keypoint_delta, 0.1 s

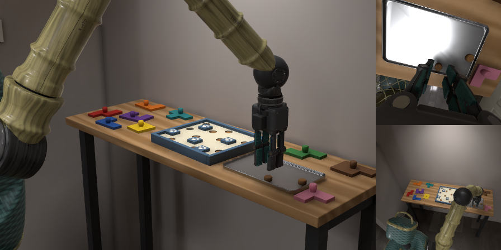R 201 534 1337, 1 100 0, 64 0 -77, 32. Base. Camera 597, 0 31 95, 100 1 0

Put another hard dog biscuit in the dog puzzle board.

R500513501500501500500501500 B500500500
